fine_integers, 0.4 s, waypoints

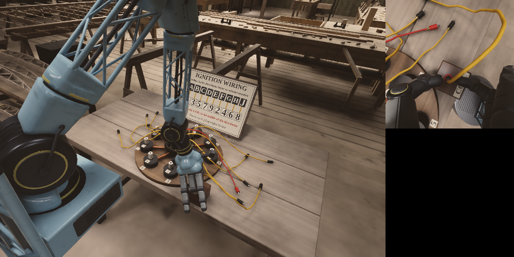R 459 -233 932, 13 -37 -92, -94 -33 0, 28, tips 0 -27 158, 30 120 161, 0 24 160, -30 125 157. Base. Camera -121 -454 1621, 75 35 -56, 46 -88 6
45860,-23287,93182,23398,-16609,4748,2824,0,-2707,15795,3034,12016,16102,0,2447,15993,-3034,12460,15714,0,0,0

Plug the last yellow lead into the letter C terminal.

46053,-23053,93136,25238,-17777,1362,2844,0,-2722,15807,3034,12245,15861,0,2507,16018,-3034,12455,15728,-8,0,-2
